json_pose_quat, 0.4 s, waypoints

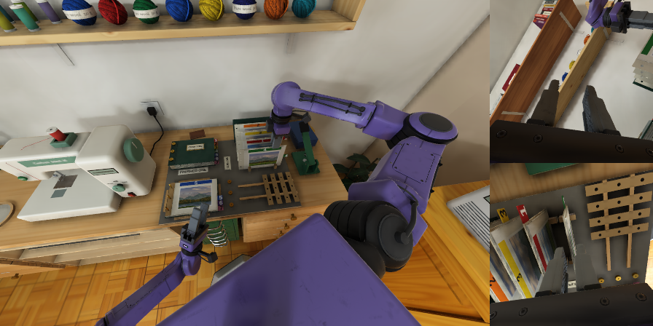R 439 -380 935, 0 1 -100, -91 41 0, 16. L 351 -16 904, 42 -57 71, 42 -57 -70, 36. Base. Head -31 54. Camera 113 -38 1424, 50 -31 -81, -52 -85 0
{"right": {"position": [0.439, -0.380, 0.935], "rotation": [0.002, -0.545, 0.838, 0.003], "gripper": 0.016}, "left": {"position": [0.351, -0.016, 0.904], "rotation": [0.288, -0.119, 0.361, -0.879], "gripper": 0.036}, "base": [0.000, 0.000, 0.000], "head": [-0.546, 0.939]}

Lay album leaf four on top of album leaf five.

{"right": {"position": [0.439, -0.380, 0.911]}, "left": {"position": [0.351, -0.015, 0.904]}}
